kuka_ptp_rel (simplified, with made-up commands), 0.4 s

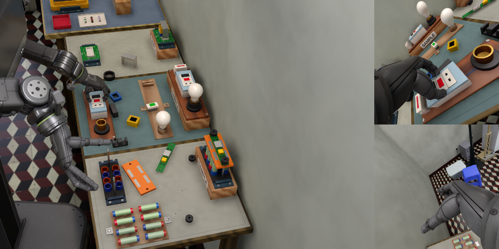R joints 23 127 -19 141 -121 64 16, 421 -431 529, 92 0 -39, -19 -88 -44, 81, tips 13 -10 103, 18 89 104, 3 90 105, -11 90 102, -24 88 86. L joints -39 24 -4 124 -9 -51 43, 284 270 62, 1 0 -100, -96 -27 -1, 41, tips 12 -13 104, 19 -66 105, 6 -67 105, -8 -34 55, -18 -33 50. Torso joints 885. Base. Camera 565 -1099 1339, 3 70 -71, 100 2 6

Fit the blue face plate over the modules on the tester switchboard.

R: PTP_REL {A1 1.03, A2 0.22, A3 -1.18, A4 0.23, A5 -0.19, A6 -0.50, A7 -0.15}
L: PTP_REL {A1 -6.28, A2 -3.26, A3 4.44, A4 7.79, A5 -7.08, A6 3.28, A7 2.53}
L: GRIP(76.0)
L: SET_thumb({thumb_x 0.9, thumb_y 14.4, thumb_z -0.7})
L: SET_index({index_x 0.3, index_y -11.6, index_z -0.7})
L: SET_middle({middle_x -0.2, middle_y -12.8, middle_z -0.2})
